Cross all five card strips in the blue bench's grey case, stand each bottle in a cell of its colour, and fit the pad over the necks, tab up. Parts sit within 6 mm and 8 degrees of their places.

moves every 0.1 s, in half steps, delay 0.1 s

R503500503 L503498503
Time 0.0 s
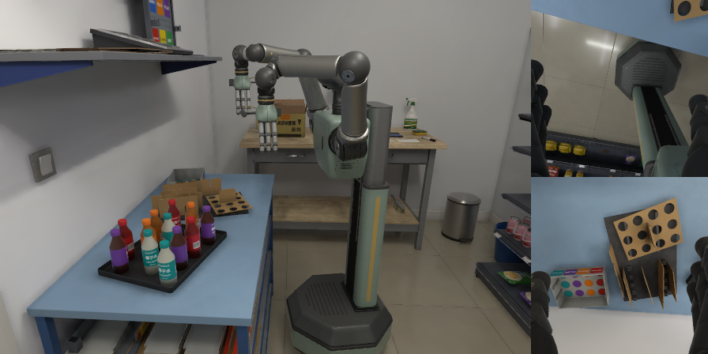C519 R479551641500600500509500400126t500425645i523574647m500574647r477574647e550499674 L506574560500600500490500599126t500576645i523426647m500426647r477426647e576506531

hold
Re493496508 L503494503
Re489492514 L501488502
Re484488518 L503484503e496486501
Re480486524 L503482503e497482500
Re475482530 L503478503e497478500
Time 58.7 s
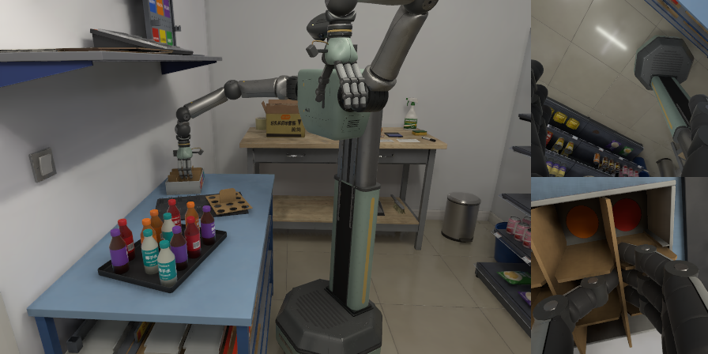C519 R402639667503599486503486401000t500490643i523506648m500507648r477509647e464534699 L552524475500600500455500589126t500576645i523426647m500426647r477426647e616458516

R503496500t500500499r500501499
R503484500t500497500i500503500m500503500r500503500
R504468502t500492500i500509499m500509499r500508499e501478502
R503450500t500485501i500513499m500512499r500511500
R503438500t500484501i500515499m500513499r500512500
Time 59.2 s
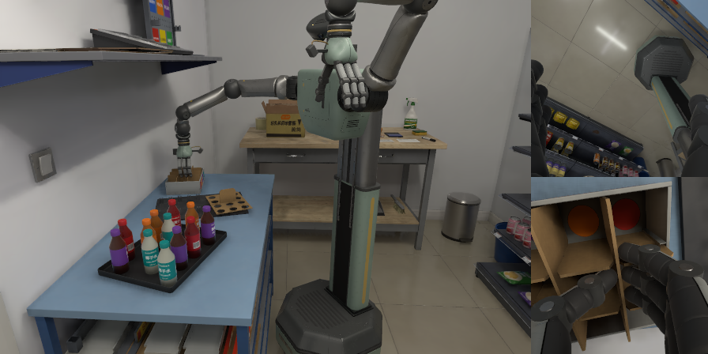C519 R402634668503599486503486401008t500486643i523511647m500512647r477513646e465530700 L552524475500600500455500589126t500576645i523426647m500426647r477426647e616458516

R504448499t500487501i500512500m500511500r500510500
R503462500t500493501
R503482500t500498500
Rt500500501
hold
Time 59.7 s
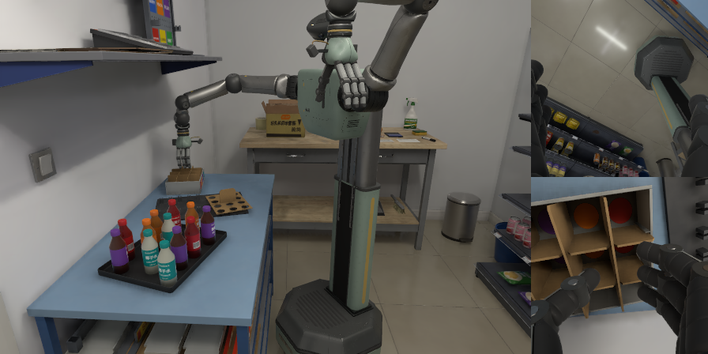C519 R402624667503599486503486401034t500473644i523525646m500525646r477524646e466527702 L552524475500600500455500589126t500576645i523426647m500426647r477426647e616458516

hold
Rr500501501
Rt500493502i500512503m500507502r500512503
Rt500477505i500536503m500523505r500536503
Rt500461503i500557496m500535503r500556495
Rt500460499i500559486m500542498r500559486
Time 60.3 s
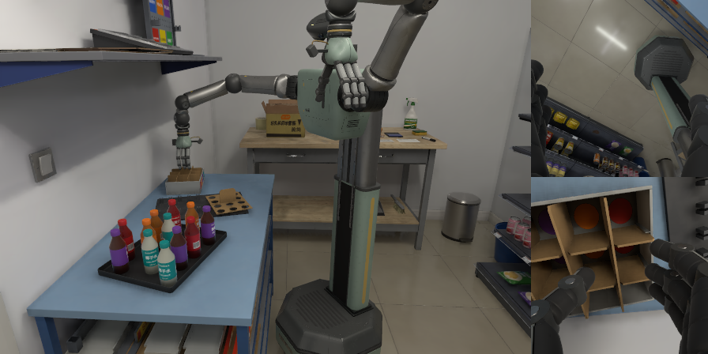C519 R402624667503599486503486401069t500456650i523555651m500543651r477554650e466527702 L552524475500600500455500589126t500576645i523426647m500426647r477426647e616458516

Rt500467495i500541484r500541484
Rt500482495m500518496
Rt500490497i500513491r500513491
Ri500510492r500510493
R503498497500496500500t500499499i500507494m500499500
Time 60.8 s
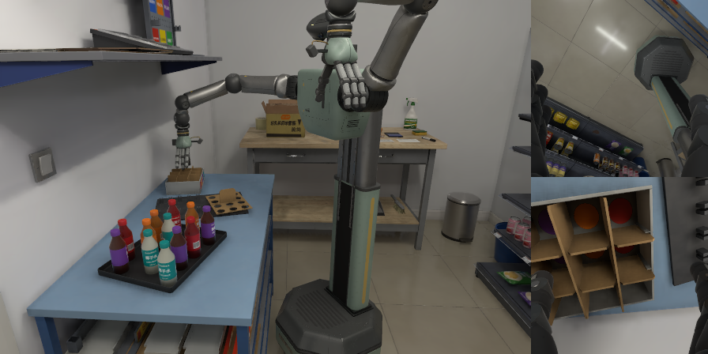C519 R402624667503599486503486401126t500425646i523599632m500574647r477600632e466527702 L552524475500600500455500589126t500576645i523426647m500426647r477426647e616458516

R506494482502484499500t500504500m500495500
R511492460505466496500t500508500m500492500
R517488429511442494500t500510499m500490499
R524486406514420492500t500510499m500490499
R527484391514406489500t500508499m500490499
